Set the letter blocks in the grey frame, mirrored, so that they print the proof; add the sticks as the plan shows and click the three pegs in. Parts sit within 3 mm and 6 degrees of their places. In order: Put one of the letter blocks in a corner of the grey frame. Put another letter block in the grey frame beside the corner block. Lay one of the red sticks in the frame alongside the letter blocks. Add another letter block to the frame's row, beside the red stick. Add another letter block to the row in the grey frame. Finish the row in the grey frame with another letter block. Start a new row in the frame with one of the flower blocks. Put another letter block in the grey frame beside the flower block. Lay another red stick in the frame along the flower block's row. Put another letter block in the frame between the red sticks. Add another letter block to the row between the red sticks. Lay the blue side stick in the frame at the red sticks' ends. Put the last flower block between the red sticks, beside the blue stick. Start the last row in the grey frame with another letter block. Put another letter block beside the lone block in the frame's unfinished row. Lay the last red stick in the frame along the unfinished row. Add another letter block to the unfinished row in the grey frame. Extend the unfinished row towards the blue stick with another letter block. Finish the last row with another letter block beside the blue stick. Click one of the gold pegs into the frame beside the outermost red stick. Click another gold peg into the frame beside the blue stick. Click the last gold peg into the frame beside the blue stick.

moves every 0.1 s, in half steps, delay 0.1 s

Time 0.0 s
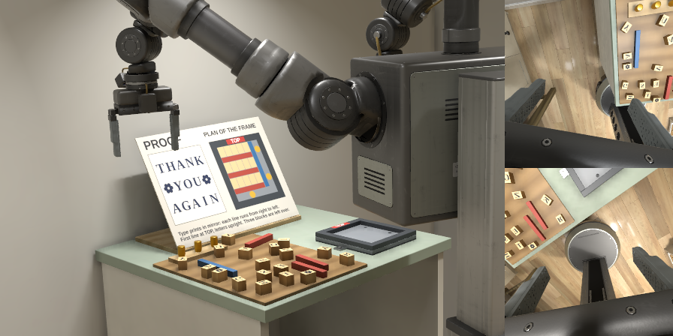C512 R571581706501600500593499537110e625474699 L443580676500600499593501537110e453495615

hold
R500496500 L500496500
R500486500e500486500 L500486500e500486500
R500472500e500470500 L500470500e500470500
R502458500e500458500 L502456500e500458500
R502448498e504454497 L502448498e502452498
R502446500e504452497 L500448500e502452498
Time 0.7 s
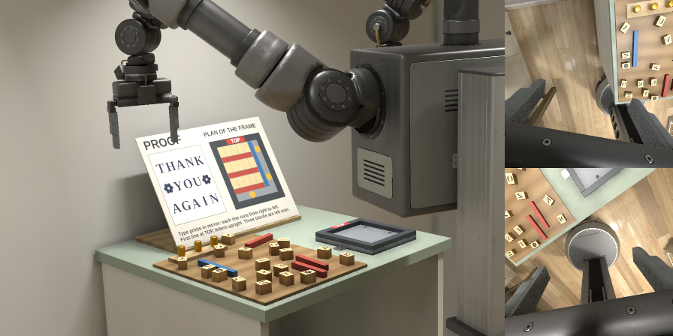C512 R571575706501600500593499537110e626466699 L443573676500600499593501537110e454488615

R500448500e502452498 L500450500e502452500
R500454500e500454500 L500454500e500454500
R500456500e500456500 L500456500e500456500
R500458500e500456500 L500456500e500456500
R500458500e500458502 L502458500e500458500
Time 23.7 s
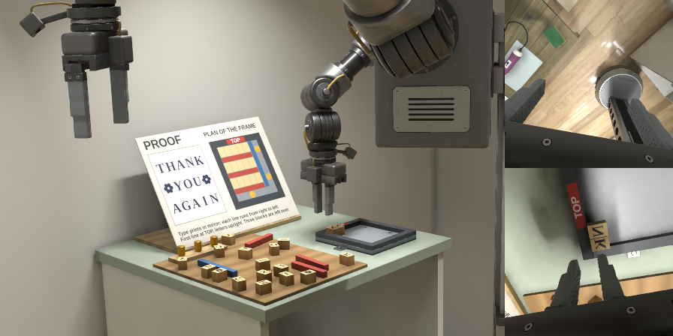C512 R534639759499600500572500430024e578530778 L447545534500600499526501596110e502461506

R391500482500490498500
R391498482500488500500
R395502483500488500500
R401506483500490500500
R415514485500492500500
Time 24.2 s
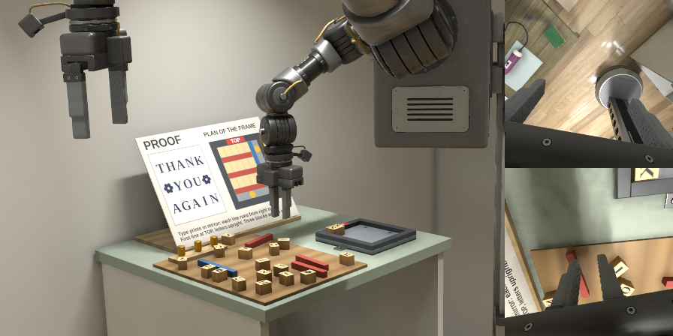C512 R507639755501600500578499437024e553533771 L447545534500600499526501596110e502461506

R433518489500492502500
R457518492
hold
R496502499502500500500
hold
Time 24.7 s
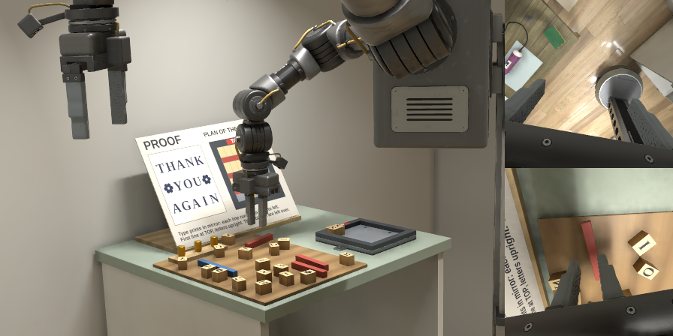C512 R498642753500600500580500440024e544535767 L447545534500600499526501596110e502461506

hold
hold
hold
R504514497
R509530493
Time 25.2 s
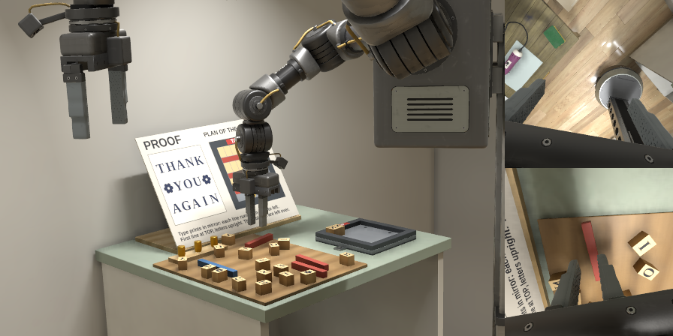C512 R498643753500600500580500440024e544536766 L447545534500600499526501596110e502461506

R509540493
R504540499
R500532500
R500522500
R500512498
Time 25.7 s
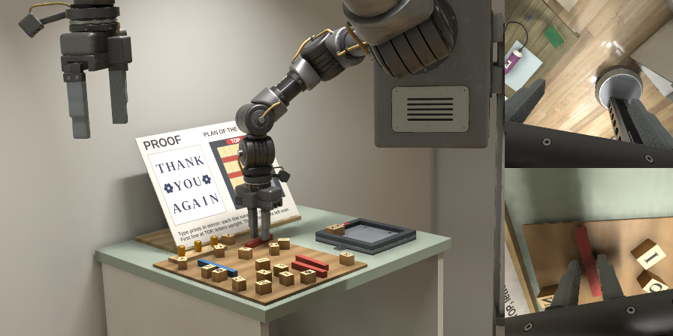C512 R499652752500600500580500440024e543541765 L447545534500600499526501596110e502461506

R500506498
R500502500
hold
hold
R500500500500500500476
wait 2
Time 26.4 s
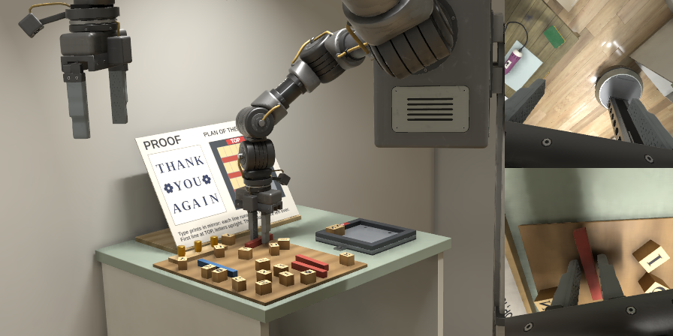C512 R499653752500600500580500440020e543542764 L447545534500600499526501596110e502461506

hold
hold
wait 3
R500468500
R504440501
R522432503500502500500
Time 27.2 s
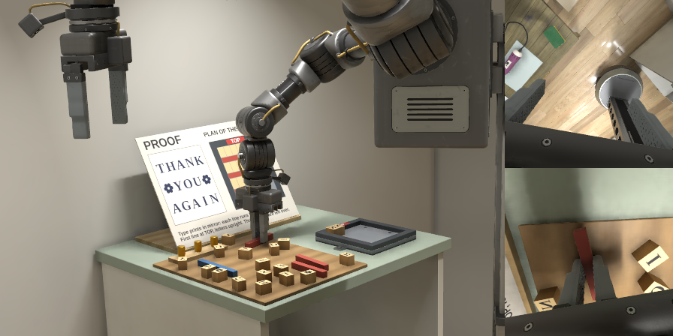C512 R498649752500600500580500440013e545538766 L447545534500600499526501596110e502461506

R548450506500504500500e547460530
R575472512500506500500
R597490514498508500500
R615500519498510500500
R622500520498512500500
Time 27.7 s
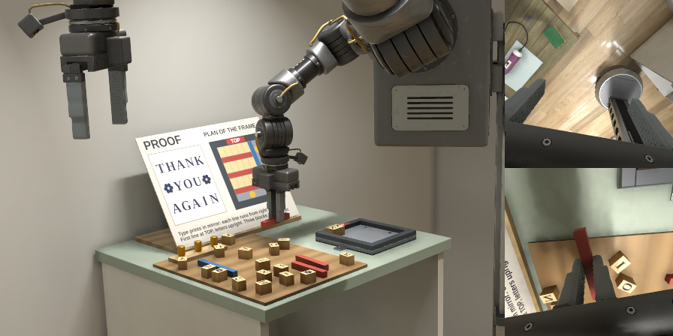C512 R515640755500600500577500436013e562532775 L447545534500600499526501596110e502461506

R626500520500512500500
R625500518500512500500
R619506517500510498500
R607512516500510498500
R587518513500508500500
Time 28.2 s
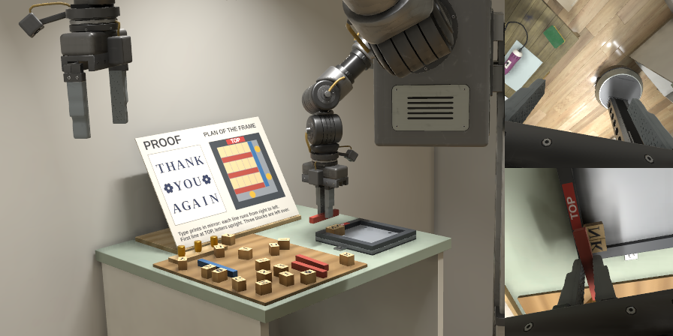C512 R545641760500600500571500429013e589530779 L447545534500600499526501596110e502461506

R565520510500506500500
R535514507
R514506502
hold
hold
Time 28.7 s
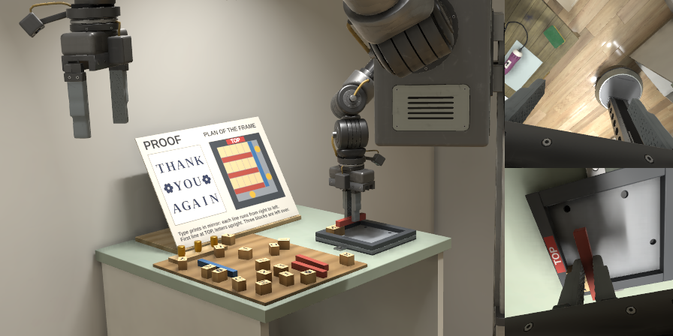C512 R557644761500600500568500427013e596529779 L447545534500600499526501596110e502461506

hold
R500502500
R500504500
R500508500
R500510500
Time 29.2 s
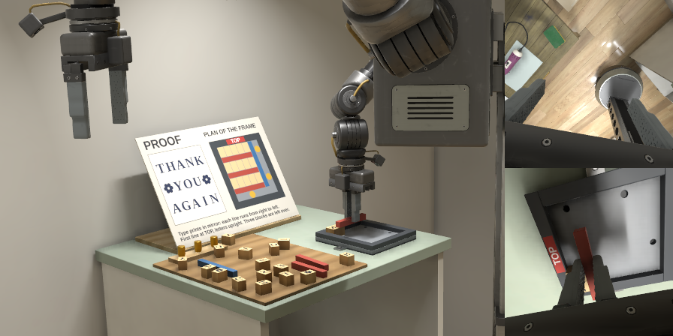C512 R557645761500600500568500427013e595529779 L447545534500600499526501596110e502461506

R500512500
R500512500
R500512500
R500512500
R500512500
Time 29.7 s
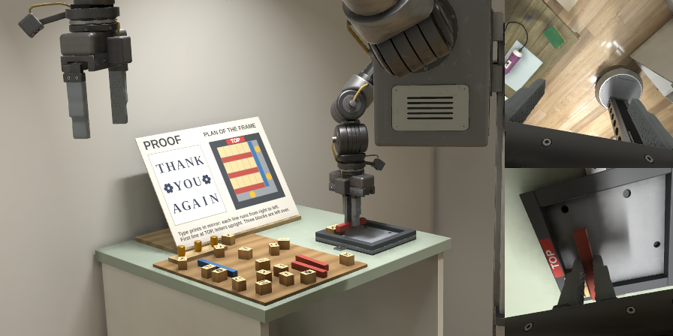C512 R557648761500600500568500427013e593531779 L447545534500600499526501596110e502461506

R500510500
R500510500
R500512500
R500510500
R500508500
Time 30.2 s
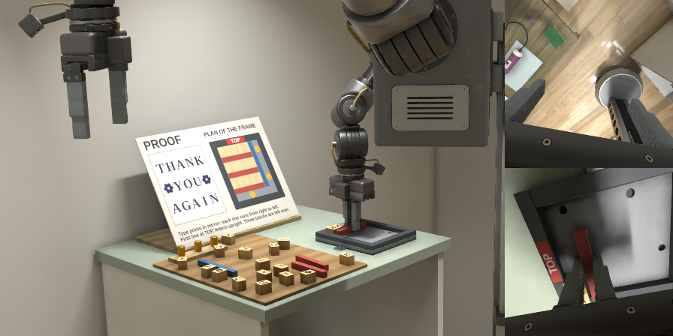C512 R557651761500600500568500427013e592533778 L447545534500600499526501596110e502461506

R500504500
R500502498
hold
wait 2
R500500500500500500510
R500500500500500500504
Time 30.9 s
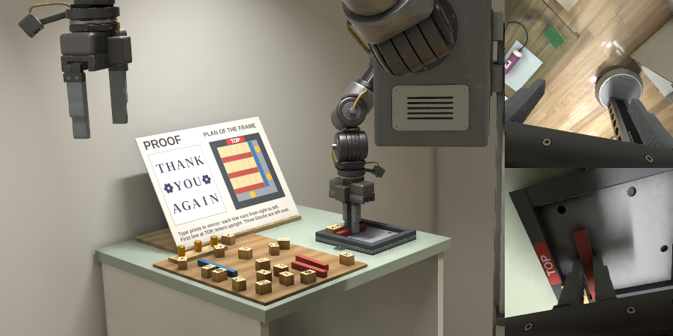C512 R556652761500600500568500427013e591533778 L447545534500600499526501596110e502461506

hold
hold
hold
hold
R500488500
R500470500
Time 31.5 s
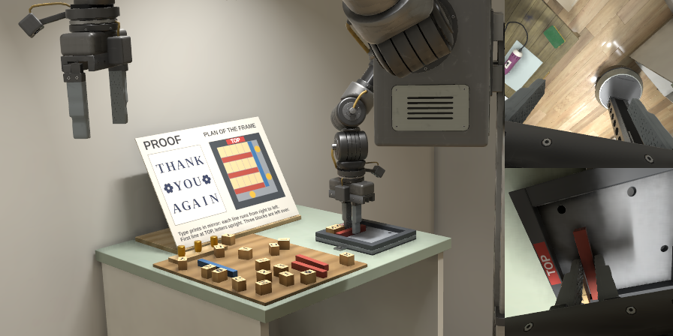C512 R556652761500600500568500427017e592533778 L447545534500600499526501596110e502461506

R491454493500504500500
R473448478500514500500
R450452463500526500521e469488504
R430464449500534500500e435498502
R413478436498542500500e408510496
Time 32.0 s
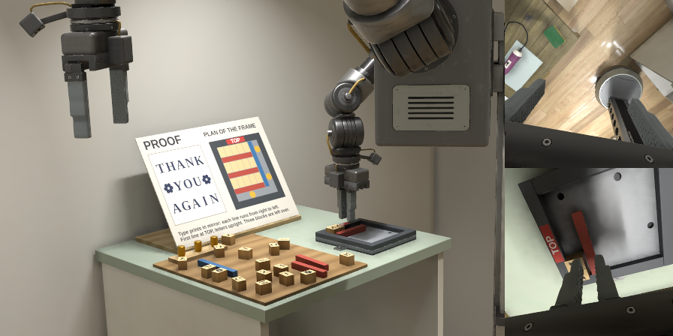C512 R550641756500600500559500419017e588529779 L448545534500600499526501596110e502461506

R404492427498548500500e387520487
R401498425500550500500
R401500425500552500500
R399500423500552500500
R401500423498552500500
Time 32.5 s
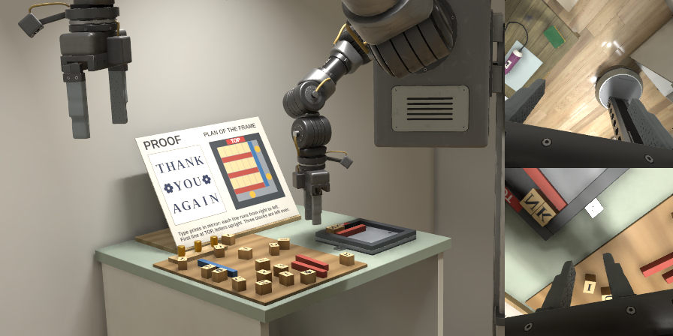C512 R526639738500600500520500402038e559535773 L447545534500600499526501596110e502461506

R401500423498552500500
R401500425500552500500
R399500425500552500500e394516432
R401500425500550500500e400508429
R401498425500550500500e409512424
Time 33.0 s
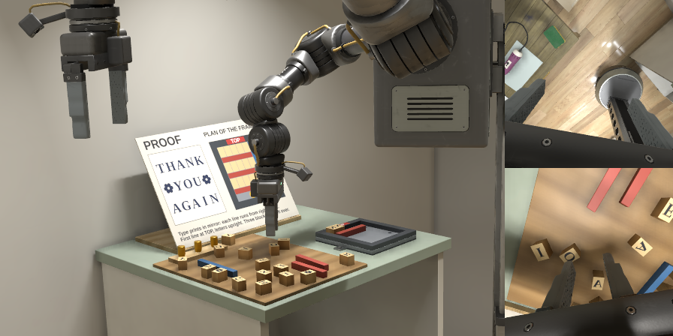C512 R501639719500600500476500403038e532539758 L447545534500600499526501596110e502461506

R401498425500552500500e417516421
R402502427500550502500e424516418
R408506432500546502500e432516417
R421512441500540500500
R441518454500532500500
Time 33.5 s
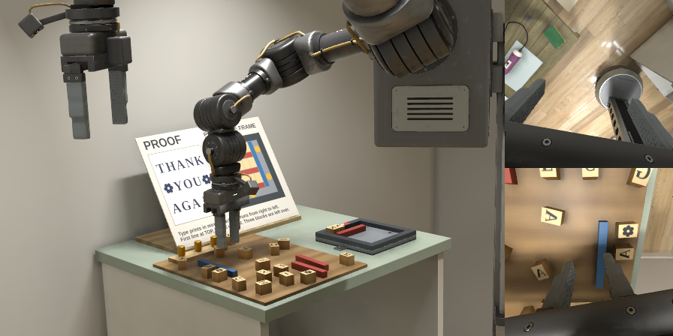C512 R477640700500600500438500422038e514543737 L447545534500600499526501596110e502461506

R461518471500520502500
R481510488
R496502498
R502500500500500500500
hold
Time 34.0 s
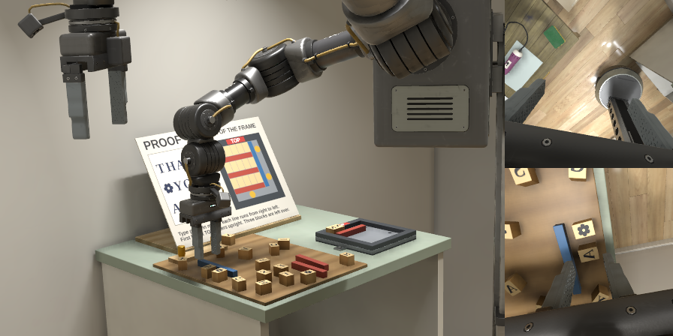C512 R470642695500600500429500430038e511546731 L447545534500600499526501596110e502461506

hold
R500510498
R502522496502498500500
R502528496
R500526498
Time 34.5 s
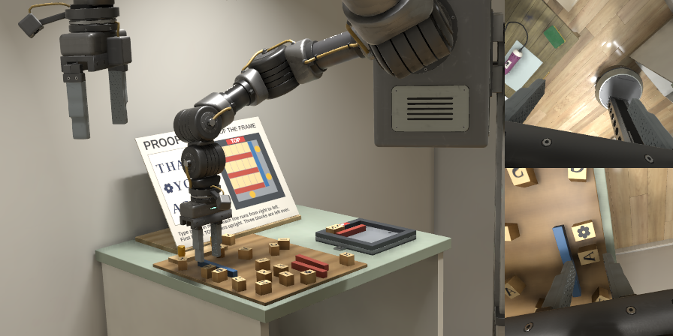C512 R470645694500600500429500430038e511548729 L447545534500600499526501596110e502461506

R500522500
R502518500
R500512500
R500508500
hold
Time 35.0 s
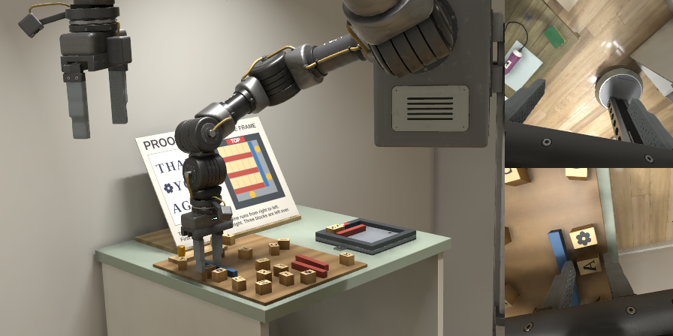C512 R470650694500600500429500429038e511550728 L447545534500600499526501596110e502461506

hold
R500500500500500500462
hold
hold
hold
hold
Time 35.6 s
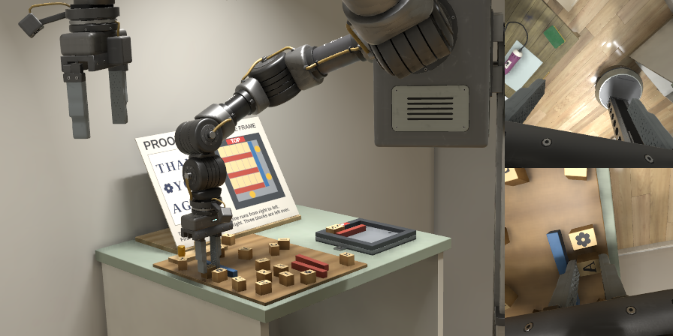C512 R470650694500600500429500429027e511551728 L447545534500600499526501596110e502461506

hold
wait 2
R500466500
R504436502
R516430514500492500500
R537452529498482500500
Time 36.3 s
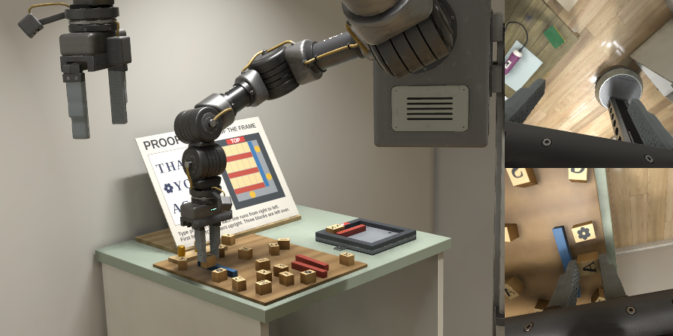C512 R471641695500600501430500428027e511545732 L447545534500600499526501596110e502461506

R558474548498470500500
R574490564500460500500
R587500576500454498500
R593502578500452498500
R595500581500450500500e582478581
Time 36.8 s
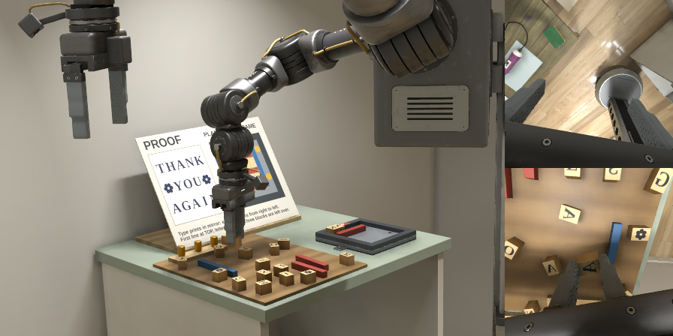C512 R490638711500600500459500409027e526541752 L447545534500600499526501596110e502461506

R595500579500450500500
R596500581500448500500
R598500581500448498500
R596500583500450498500
R594500583500450500500
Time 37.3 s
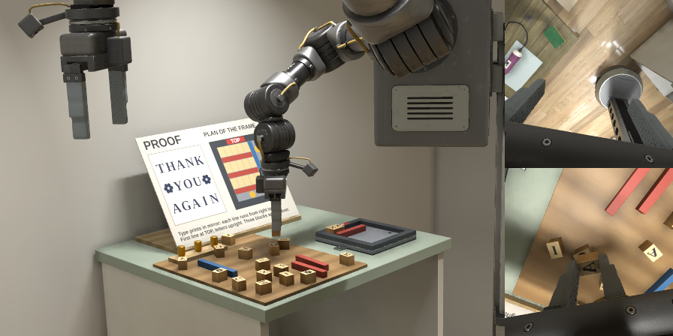C512 R514638732500600500502500400027e550536769 L447545534500600499526501596110e502461506

R595500581500450500500
R596500581500450500500
R596500581502448500500
R596500581502448500500
R589506576500452500500
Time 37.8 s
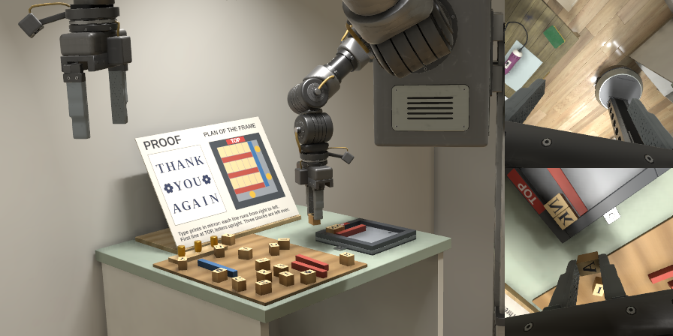C512 R538638752500600500545500411027e579531778 L447545534500600499526501596110e502461506

R582512571500456500500
R567518557500464500500
R551520543502472500500
R525514523
R509506509
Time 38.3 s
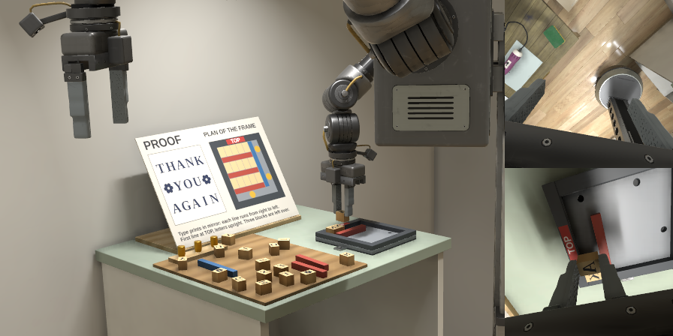C512 R553642765499600500567500426027e595528779 L447545534500600499526501596110e502461506

hold
R500500500500498498500
hold
R498498500500500500500
R498500500
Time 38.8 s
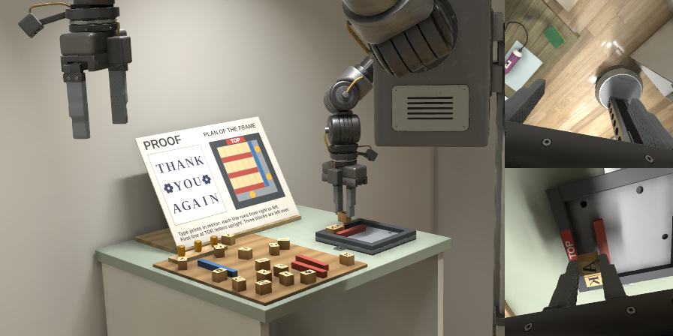C512 R553642766500600500568500427027e594528779 L447545534500600499526501596110e502461506

R500504498
R500508498
R500510500
R500512500
R502512500
